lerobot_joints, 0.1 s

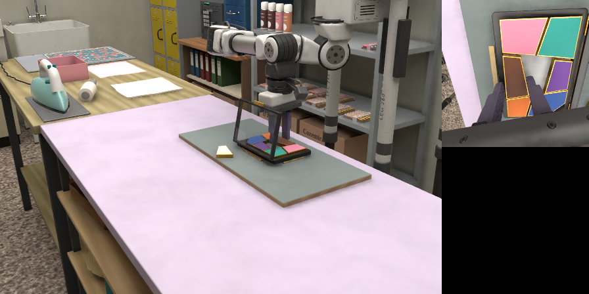R joints 14 99 -82 110 -79 93 -13, 587 311 36, 0 1 -100, 94 33 1, 34. Torso joints 548. Camera 1139 1324 468, -33 -87 -37, -93 37 -3
{"j1.pos": 14.1, "j2.pos": 98.6, "j3.pos": -82.5, "j4.pos": 109.6, "j5.pos": -79.5, "j6.pos": 93.2, "j7.pos": -12.8, "grip.pos": 31, "t1.pos": 548.3}

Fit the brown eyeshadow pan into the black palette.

{"j1.pos": 14.0, "j2.pos": 98.6, "j3.pos": -82.6, "j4.pos": 109.6, "j5.pos": -79.6, "j6.pos": 93.3, "j7.pos": -12.8, "grip.pos": 44, "t1.pos": 548.2}
